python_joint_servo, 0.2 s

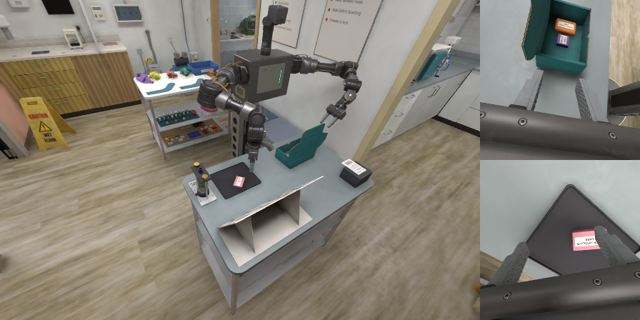R joints 102 50 -115 102 -72 4 91, 502 -386 933, 0 0 -100, 76 -64 0, 94. L joints 88 55 -95 110 -43 22 63, 501 182 1013, 1 -74 -67, -100 -2 0, 48. Torso joints 760. Base. Camera 1120 -905 1659, -61 43 -66, 54 84 4
right.servo_j([1.773, 0.878, -2.011, 1.784, -1.265, 0.071, 1.588])
right.gripper.move(0.094)
left.servo_j([1.543, 0.955, -1.662, 1.912, -0.743, 0.390, 1.106])
left.gripper.move(0.048)
torso.move(0.760)
base.move(0.000, 0.000, 0.000)

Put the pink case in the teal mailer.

right.servo_j([1.796, 0.951, -2.053, 1.713, -1.260, 0.082, 1.556])
left.servo_j([1.543, 0.956, -1.662, 1.911, -0.744, 0.391, 1.105])
